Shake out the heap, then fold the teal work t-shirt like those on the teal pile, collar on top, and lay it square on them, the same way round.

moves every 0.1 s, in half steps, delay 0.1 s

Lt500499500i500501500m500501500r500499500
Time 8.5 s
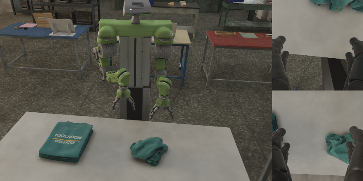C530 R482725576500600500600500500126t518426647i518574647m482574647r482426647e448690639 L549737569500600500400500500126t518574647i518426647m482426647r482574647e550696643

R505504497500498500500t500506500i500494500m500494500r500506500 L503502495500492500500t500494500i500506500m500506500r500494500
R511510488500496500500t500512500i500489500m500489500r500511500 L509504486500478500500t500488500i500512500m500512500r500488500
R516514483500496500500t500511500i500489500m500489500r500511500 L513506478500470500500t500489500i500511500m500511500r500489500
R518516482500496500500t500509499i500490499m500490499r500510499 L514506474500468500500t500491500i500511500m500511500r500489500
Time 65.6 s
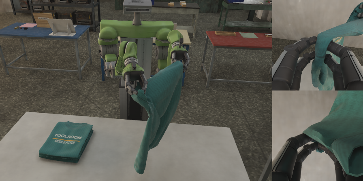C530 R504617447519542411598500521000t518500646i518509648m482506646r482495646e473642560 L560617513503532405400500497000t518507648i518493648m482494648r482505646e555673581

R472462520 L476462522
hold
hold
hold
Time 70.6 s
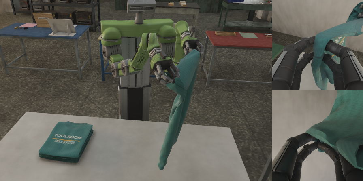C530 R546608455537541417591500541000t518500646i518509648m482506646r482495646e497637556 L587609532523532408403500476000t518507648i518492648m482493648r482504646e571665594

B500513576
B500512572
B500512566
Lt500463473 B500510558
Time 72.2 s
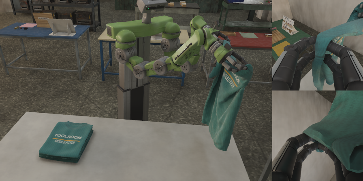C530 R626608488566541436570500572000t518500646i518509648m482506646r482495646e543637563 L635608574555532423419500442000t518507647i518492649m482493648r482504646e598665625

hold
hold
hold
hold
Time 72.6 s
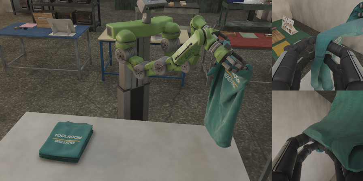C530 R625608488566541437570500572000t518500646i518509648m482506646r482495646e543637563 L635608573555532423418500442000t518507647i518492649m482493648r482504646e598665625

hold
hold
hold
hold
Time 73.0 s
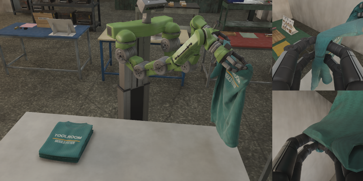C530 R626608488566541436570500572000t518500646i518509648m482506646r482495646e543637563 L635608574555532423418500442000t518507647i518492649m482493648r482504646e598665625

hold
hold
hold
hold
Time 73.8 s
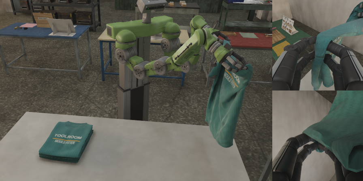C530 R625608488566541437570500572000t518500646i518509648m482506646r482495646e543637563 L635608574555532423418500442000t518507647i518492649m482493648r482504646e598665625

hold
hold
hold
hold
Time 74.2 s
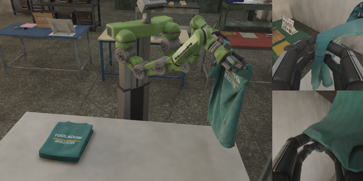C530 R625608488566541437570500572000t518500646i518509648m482506646r482495646e543637563 L635608574555532423418500442000t518507647i518492649m482493648r482504646e598665625

hold
hold
hold
hold
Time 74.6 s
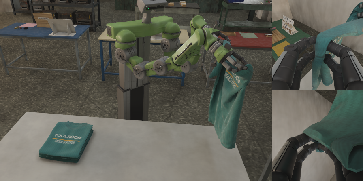C530 R625608488566541437570500572000t518500646i518509648m482506646r482495646e543637563 L635608574555532423418500442000t518507647i518492649m482493648r482504646e598665625

hold
hold
hold
hold
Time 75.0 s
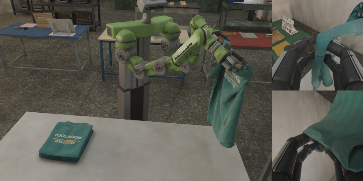C530 R625608488566541437570500572000t518500646i518509648m482506646r482495646e543637563 L635608574555532423418500442000t518507647i518492649m482493648r482504646e598665625

hold
hold
hold
hold
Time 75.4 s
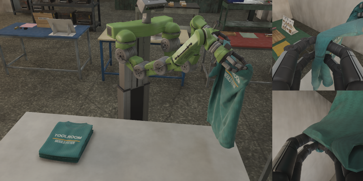C530 R625608488566541437570500572000t518500646i518509648m482506646r482495646e543637563 L635608574555532423418500442000t518507647i518492649m482493648r482504646e598665625

hold
hold
hold
hold
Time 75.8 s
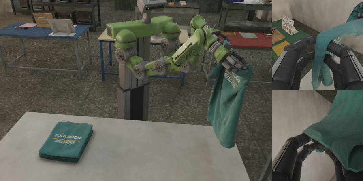C530 R625608488566541437570500572000t518500646i518509648m482506646r482495646e543637563 L635608574555532423418500442000t518507647i518492649m482493648r482504646e598665625

hold
hold
R508524491502500501500 L512526496502498501500e500522507
R523550484502500504500e503504495 L526550491503498502500e502542511
R525562481504500505500 L527562489504498505500
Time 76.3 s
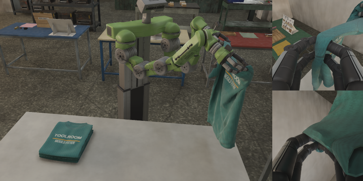C530 R627611487565542437570499572000t518500646i518509648m482506646r482495646e543638563 L637612573555533423419501442000t518507647i518492649m482493648r482504646e598666626

R518558483504500505500 L519558489504496505500
R506556487504500505500 L509558494505496503500
R496554495504502505500 L498554499505498503500
R483552500504502505500 L485552504507500504500
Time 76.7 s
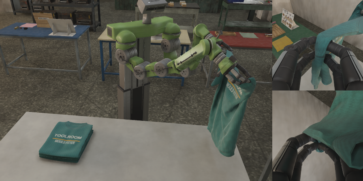C530 R631624484563547438570500572000t518500646i518509648m482506646r482495646e544640562 L641624570555538426420500440000t518507647i518492649m482493648r482504646e597675628

R471548504504504505500 L473550508508502506500
R459548504504506505500 L460550509507504507500
R451548505506506506500 L451548508507504507500
R446548505506506506500 L447548507508504506500e457520529
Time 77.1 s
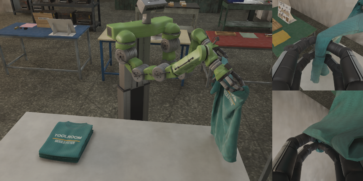C530 R625635485560551438572500569000t518500646i518509648m482506646r482495646e542649563 L635635571552544426418500442000t518507647i518492649m482493648r482504646e593682632

R443548505506506506500 L446546509510504507500
R445546506506506506500 L447546510510504507500
R449546507506508506500 L451546508510504507500
R452544506507510507500 L454544508510506507500
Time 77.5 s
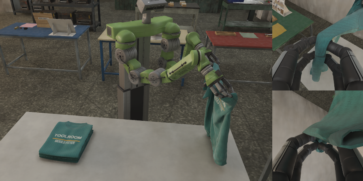C530 R615645486555556438575500566000t518500646i518509648m482506646r482495646e537658565 L624645573548551428417500445000t518506647i518492649m482493648r482504646e584686637

R453544505508510506500 L456544509510506507500
R453544505507510504500 L453542509510506507500
R451544505507510504500 L451542508513506506500
R449540507508510506500 L451540508513506506500r500454460
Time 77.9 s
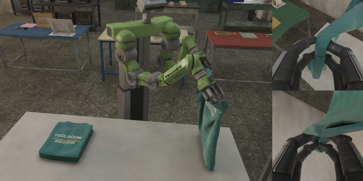C530 R605655487549561438579499561000t518500646i518509648m482506646r482495646e533665567 L615655574542558430414500448000t518506647i518492649m482493648r482504646e578690643

R448540509508510506500 L450540510510506507500
R449542507506510506500 L450538510510506507500
R449540507506510506500 L451540508510506507500
R449542507508512506500 L451540508510506507500
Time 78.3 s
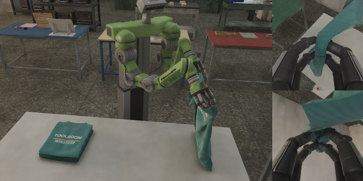C530 R595664488542566438583499556000t518500646i518508648m482506646r482495646e528672569 L604664575537565433412501452000t518506647i518492648m482493648r482504646e572692648

R451540508508512506500 L451540508511506505500
R451542508508510506500 L451540508513506506500
R449540507507510504500 L451540508512506508500
R449542507507510504500 L451540508510506507500
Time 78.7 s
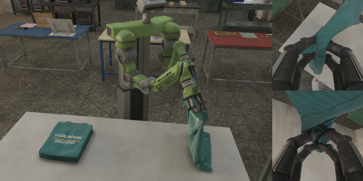C530 R585673490535571439587499549000t518500646i518508648m482506646r482495646e523677571 L594673577531572438410501456000t518506647i518492648m482493648r482504646e569694654

R451540508508510506500 L451540508510506507500
R451540508508512506500 L451540508511506505500
R451542508508512506500 L453540509513506506500e496500524
R451542508509512504500 L453540509514508505500e497498522
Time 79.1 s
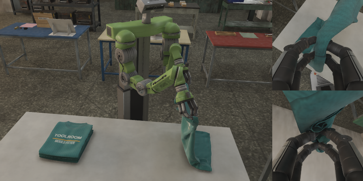C530 R575682491528575440590500543000t518500646i518508648m482506646r482495646e518682574 L584682578526577442408500460000t518506647i518492648m482493648r482504646e567696659

R451542508511514502500e481522507 L453542509514508505500e498500518
R452542506511514502500 L452542506511508505500e498504513
R455542506509512504500 L452540506511508505500e499504509
R454540508509512504500 L452540506514508505500
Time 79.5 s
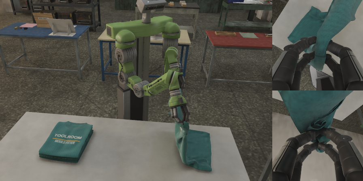C530 R565691492522580444594499534000t518500646i518508648m482506646r482495646e513687576 L574691579520583448406501465000t518506647i518492648m482493648r482504646e566696663

R454542508509512504500 L454542508514508505500
R454540508511512502500 L454540508511506505500
R454542508512514503500 L451540508511506505500
R454542508511514505500 L451540508514508505500e498498503
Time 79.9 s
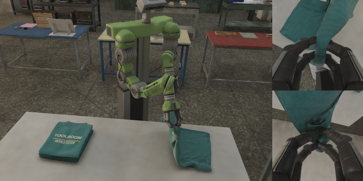C530 R555700494515584448597498526000t518500646i518508648m482506646r482495646e509691578 L564700581515588455405501470000t518506647i518492648m482493648r482504646e566697664

R454542508509512504500 L454542508514508505500e497498501
R452540506508512503500 L455542506513508506500e497504498
R454542508511512502500e489512505 L454542508513508506500e499502497
R455540506511512502500 L452540506511508505500
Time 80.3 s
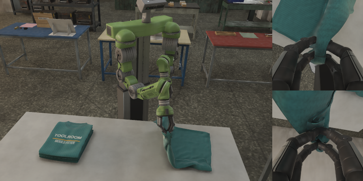C530 R545710495509588453599499517000t518500646i518508648m482506646r482495646e505693580 L554709582510593464403501475000t518506647i518492648m482493648r482504646e566697664

R458540508509512504500 L457536507511508505500
R472526505 L472522505
hold
L501500503500500500500
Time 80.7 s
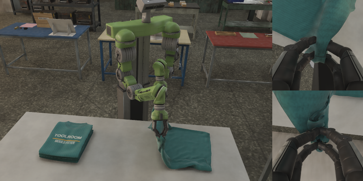C530 R538717496504590458599500510000t518500646i518508648m482506646r482495646e502696582 L547716583507595470402500479000t518506647i518492648m482493648r482504646e565698663

hold
hold
hold
L498498503
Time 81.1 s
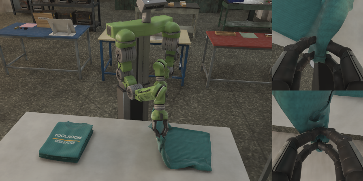C530 R538717496504590458599500510000t518500646i518508648m482506646r482495646e502696582 L547716583507595470402500479000t518506647i518492648m482493648r482504646e565698663

hold
R501496503
hold
hold
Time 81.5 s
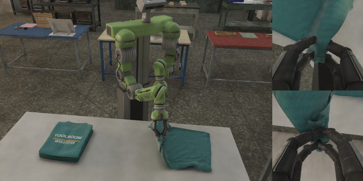C530 R538716496504590458599500510000t518500646i518508648m482506646r482495646e502696582 L547716583507595470402500479000t518506647i518492648m482493648r482504646e565698663

hold
hold
E500510
E500535
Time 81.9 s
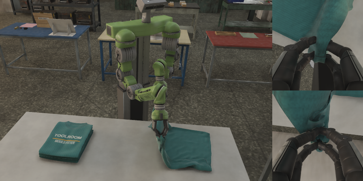C530 R538716496504590458599500510000t518500646i518508648m482506646r482495646e502696582 L547716583507595470402500479000t518506647i518492648m482493648r482504646e565698663

E500566
E500590
E500595
E500578
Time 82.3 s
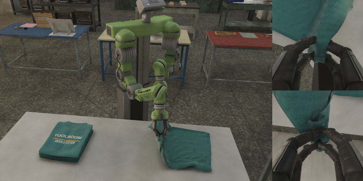C530 R538716496504590458599500510000t518500646i518508648m482506646r482495646e502696582 L547716583507595470402500479000t518506647i518492648m482493648r482504646e565698663

hold
hold
hold
hold
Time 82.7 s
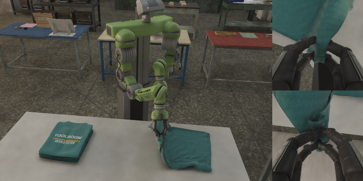C530 R538716496504590458599500510000t518500646i518508648m482506646r482495646e502696582 L547716583507595470402500479000t518506647i518492648m482493648r482504646e565698663

hold
hold
hold
hold
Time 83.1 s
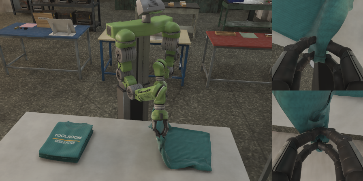C530 R538716496504590458599500510000t518500646i518508648m482506646r482495646e502696582 L547716583507595470402500479000t518506647i518492648m482493648r482504646e565698663

hold
hold
R503498502 B500500499
R505498503 L502500504 B500501497
R508498503500498500500 L502500504500498500500 B501501495
